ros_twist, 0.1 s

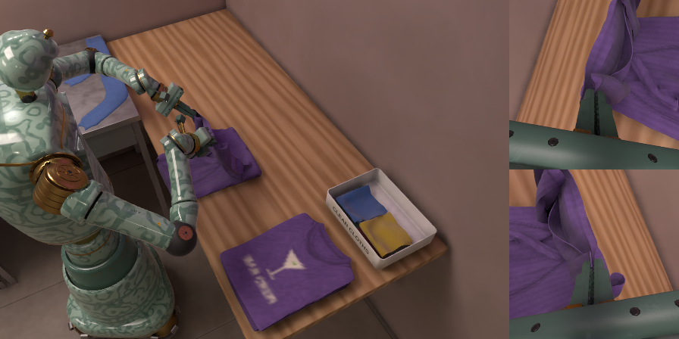R 509 -59 985, 66 39 -65, 74 -17 65, 3. L 504 111 984, 63 -40 -67, -76 -11 -65, 3. Base. Camera 221 -997 1984, 28 58 -77, 89 -46 -3

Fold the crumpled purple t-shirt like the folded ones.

right_twist: {linear: {x: -0.058, y: 0.000, z: -0.059}, angular: {x: 0.03, y: -0.20, z: 0.00}}
right_gripper: {position: 0.000}
left_twist: {linear: {x: -0.055, y: 0.000, z: -0.062}, angular: {x: 0.00, y: -0.22, z: 0.00}}
left_gripper: {position: 0.004}
cmd_vel: {linear: {x: 0.000, y: 0.000}, angular: {z: 0.00}}
